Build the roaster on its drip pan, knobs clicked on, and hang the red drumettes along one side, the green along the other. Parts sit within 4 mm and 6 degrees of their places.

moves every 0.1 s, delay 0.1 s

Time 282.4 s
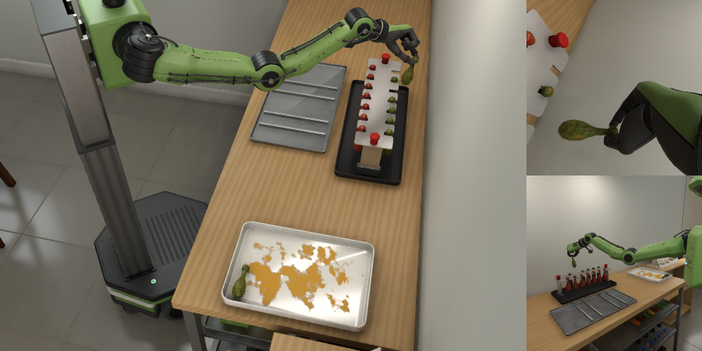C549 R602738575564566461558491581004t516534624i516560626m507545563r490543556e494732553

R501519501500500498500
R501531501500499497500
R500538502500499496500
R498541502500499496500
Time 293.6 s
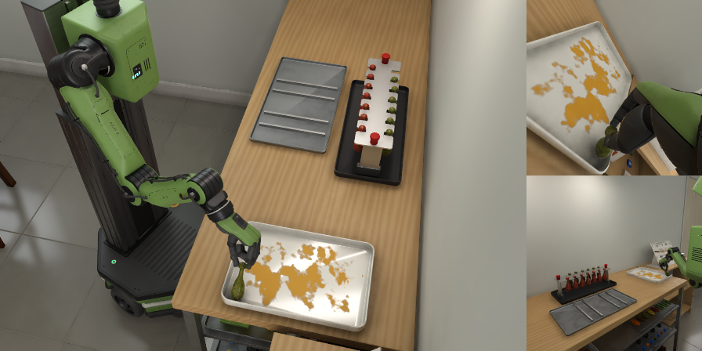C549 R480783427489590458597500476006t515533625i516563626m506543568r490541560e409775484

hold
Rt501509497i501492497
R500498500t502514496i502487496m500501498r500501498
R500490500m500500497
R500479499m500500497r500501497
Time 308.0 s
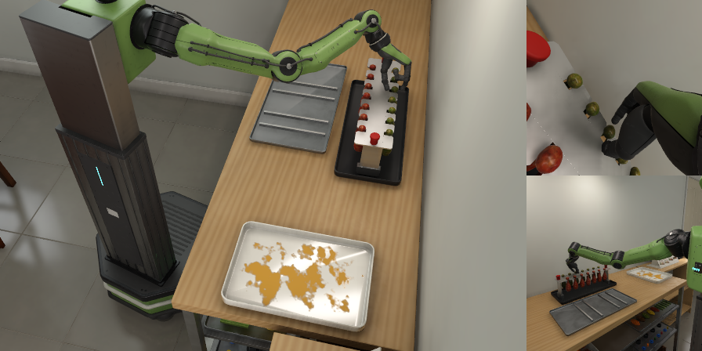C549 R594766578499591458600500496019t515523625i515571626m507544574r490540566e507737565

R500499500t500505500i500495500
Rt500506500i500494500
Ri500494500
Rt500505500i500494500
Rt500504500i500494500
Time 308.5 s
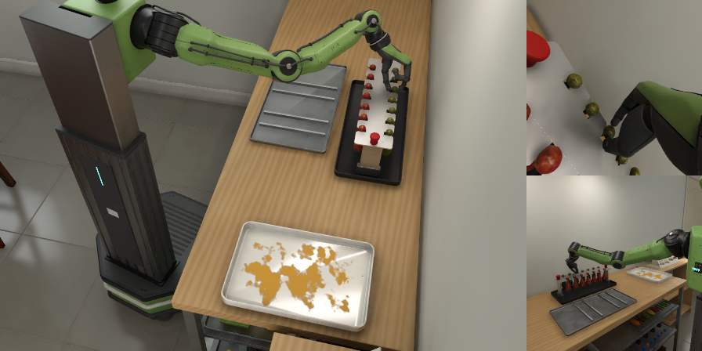C549 R594766578499591458600500496010t515529625i515565626m507544574r490540566e507737565

Rt500504500i500494500
Rt500502499i500497499
Rt500507498i501493498m500500498r500500499
Rt501509497i502491497m500500497r500500497
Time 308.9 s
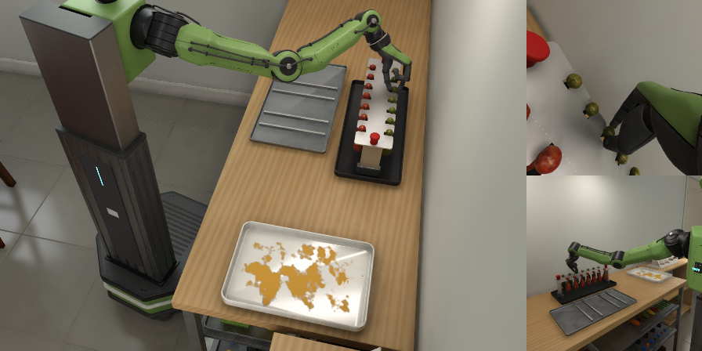C549 R594766578499591458600499496007t515531625i515561626m507544574r490540566e507737565

R498500500m500500497
R497499501499500500500t500507498i501493498
Rt500502500i500498500m500500501r500500501
Rt500499500i500501500m500500502r500500502
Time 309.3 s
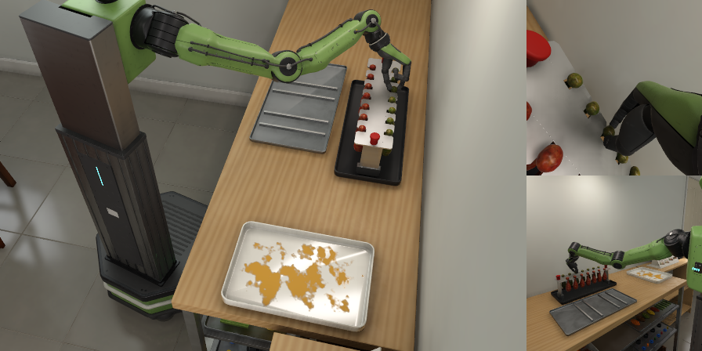C549 R594766578499590457600499496006t515532624i516561626m507544571r490540563e507737565

Rt500497500i500502500
Rt500496500i499503500
Rt500495500i499504500
Rt500494500i499508499r500500501
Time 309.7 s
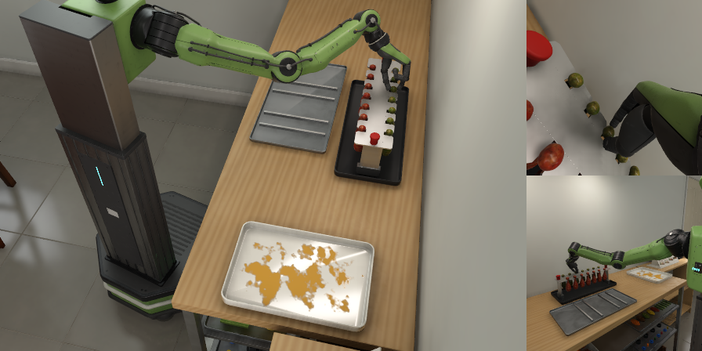C549 R594766578499590457600499496011t515528624i515564626m507544573r490540565e507737565

Rt500496500m500500501
Ri500504500
Ri500501500
hold
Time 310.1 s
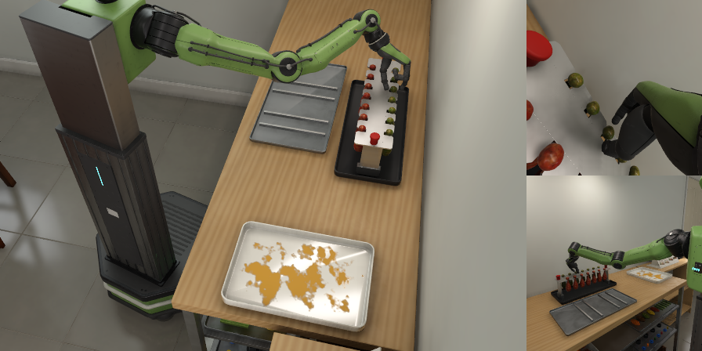C549 R594766578499590457600499496019t515524624i515570625m507544574r490540566e507737565

hold
R500491500
R499481502501500500500
R496474509503499500500
R492474519504499500500
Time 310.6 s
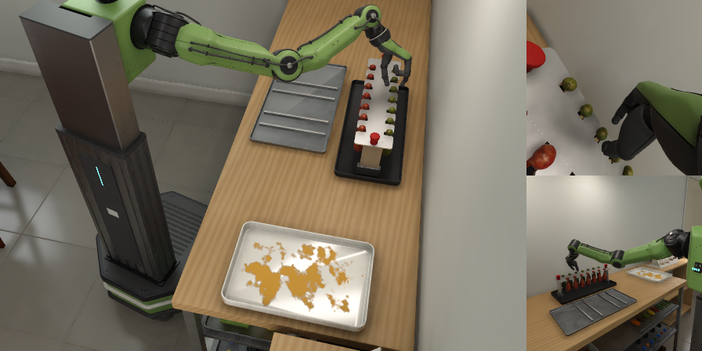C549 R593759580499591459600500496019t515523624i515570625m507544574r490540566e507735565

R486483533506499499500
R480494544508500499500
R478500546509501500500
R479500540508501501500
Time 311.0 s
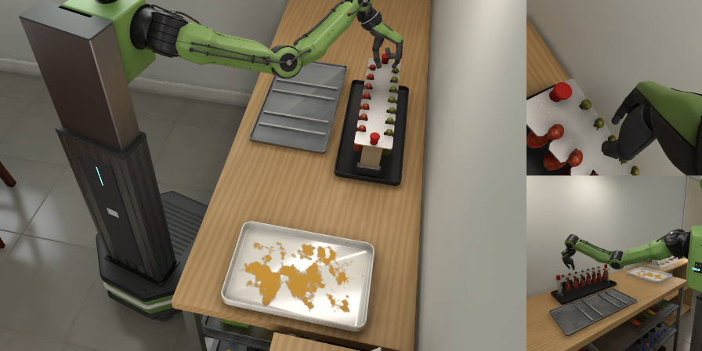C549 R586755597500595469600499497019t515523624i515570625m507544574r490540566e506737572

R483499530506500501500
R488499521504500500500
R494499511
R498500504501500500500
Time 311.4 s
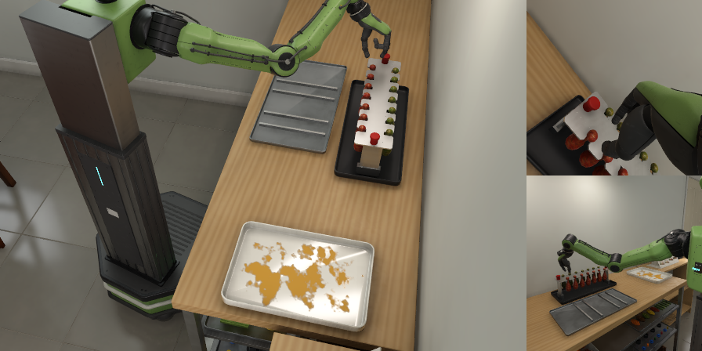C549 R580755606500597476600499497019t515523624i515570625m507544574r490540566e505739576

hold
hold
R501508500
R502517500499500501500
R502521500
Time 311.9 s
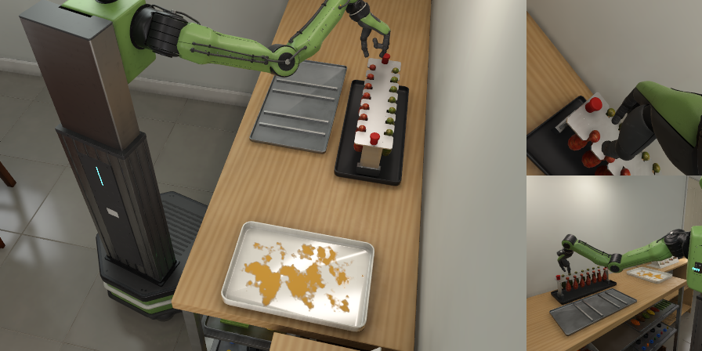C549 R581757607499597476600500496019t515523624i515570625m507544574r490540566e504740576

R502519500499500500500
R500515500
R499511500
R499506500
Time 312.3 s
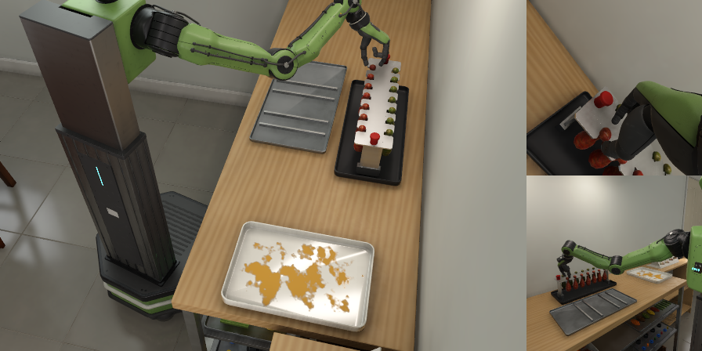C549 R581765606499597474600500496019t515523624i515570625m507544574r490540566e503743575

R500502500
hold
Rt500504500i500496500
Rt500505500
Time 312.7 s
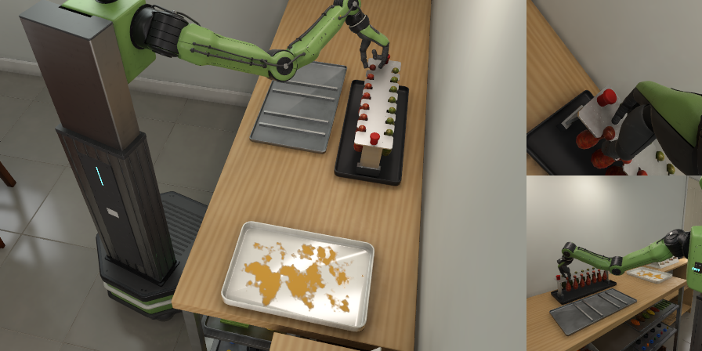C549 R581766606499597474600500496019t515523624i515570625m507544574r490540566e503743575

Rt500505500i500495500
Rt500504500i500495500
Rt500504500i500495500
Rt500504500i501495500
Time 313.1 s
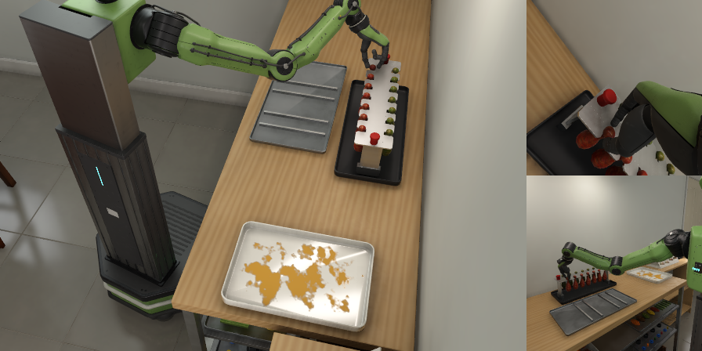C549 R581766606499597474600500496010t515529624i515564625m507544574r490540566e503743575

Rt500504500i501495500
Rt500503499i500497499
Rt501507498i501493498m500500497r500500498
Rt501508497i501492497r500500497
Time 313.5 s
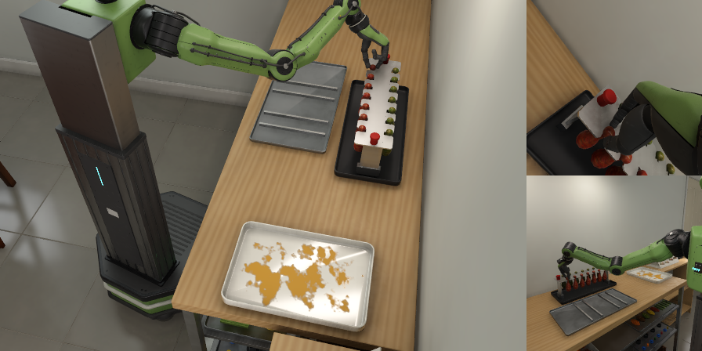C549 R581766606499597474600500496007t515531624i515561625m507544573r490540565e503743575

R499500500t501510497i501491497m500500497
R498500501t501509498m500500497r500500497
R497499501500500500500t501507499i501494499
R497499501t500502500i500498500m500500501r500500501
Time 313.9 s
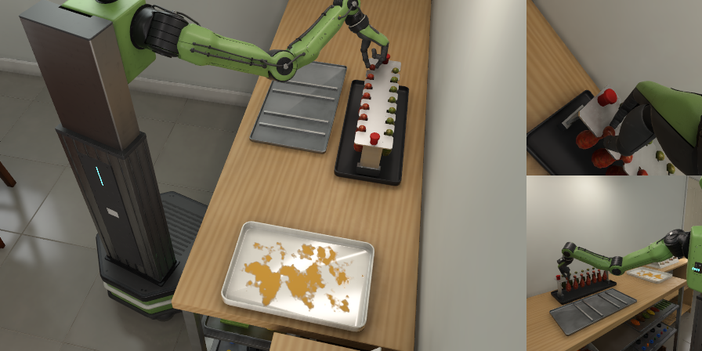C549 R581766607499597474600500496006t515532624i516561625m507544569r490540561e503744575

Rt500499500i500501500
Rt500498500i500502500
Rt500497499i500503499
Rt500496500i500504500
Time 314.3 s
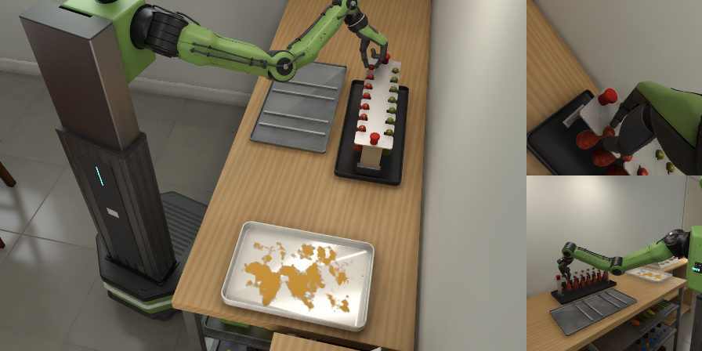C549 R580766607499597474600500496009t515529624i516563625m507544571r490540563e503744575

Rt500494500i499507500m500500501r500500501
Rm500500502r500500502
Ri500504500m499500502r500500502
hold
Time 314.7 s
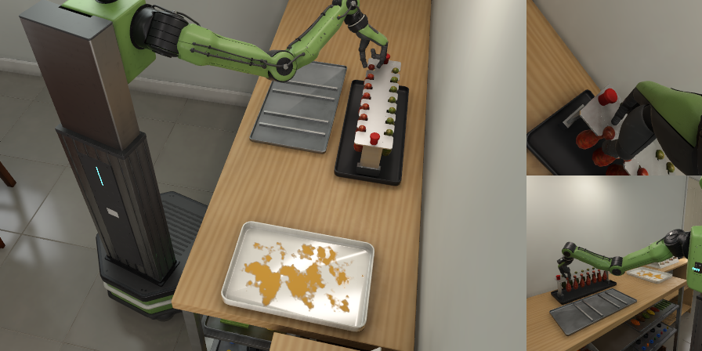C549 R580766607499597474600500496018t515524624i515570625m506544573r490540565e503744575

Rm500499501r500500501
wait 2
R500488500
R500475498501500500500
R503461492503504499500
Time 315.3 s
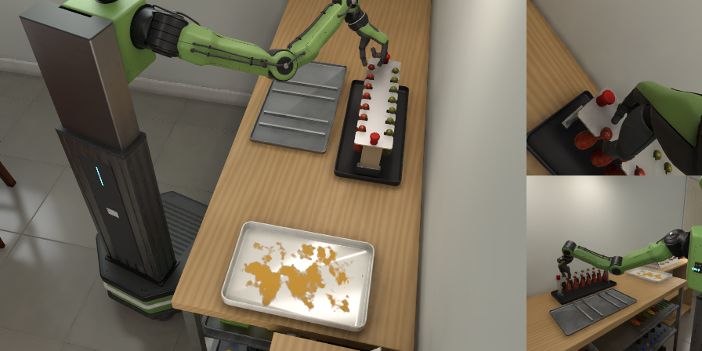C549 R580762607499597475600500496018t515523624i515570625m507543574r490540566e503743575

R505452484506508499500t500496500i499504500
R508449475508513499500t500487500i499513500
R508454469509516499500t501487500i500513500
R506464472508515499500
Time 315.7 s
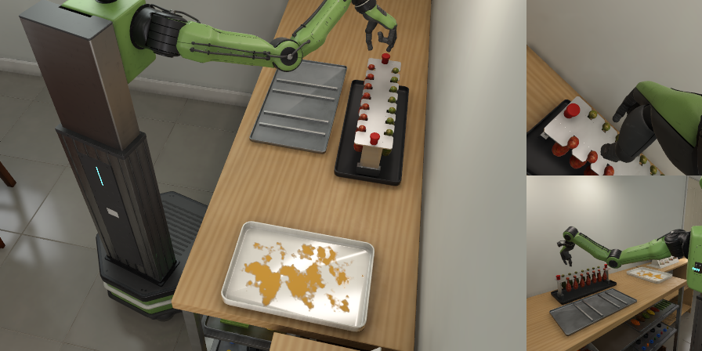C549 R583743599497599484598500482030t515516625i515578625m507543574r490540566e507733575

R503475479506511499500t500496500
R501488489503506499500
hold
hold
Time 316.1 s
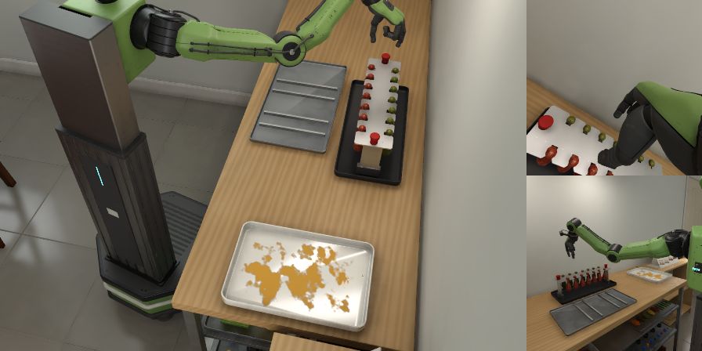C549 R584734592497600492595500469039t515509624i515584625m507543574r490540566e509726571

R500500500
hold
hold
hold
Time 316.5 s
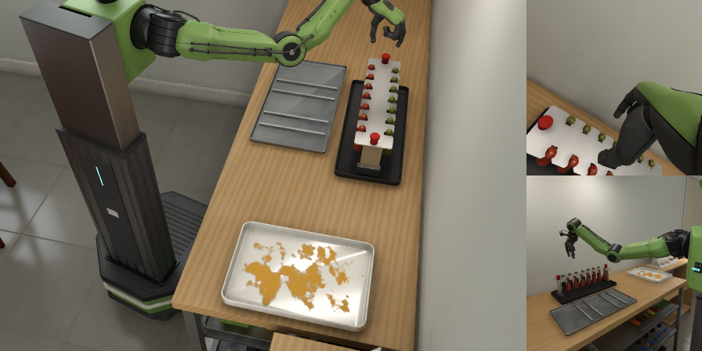C549 R584734592497600492595500469039t515509624i515584625m507543574r490540566e509726571

hold
hold
hold
hold
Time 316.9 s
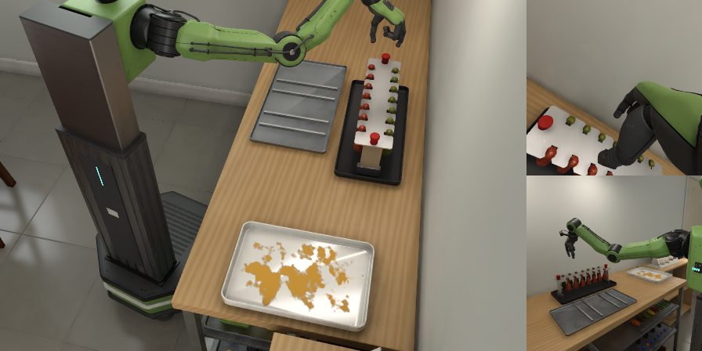C549 R584734592497600492595500469039t515509624i515584625m507543574r490540566e509726571

done
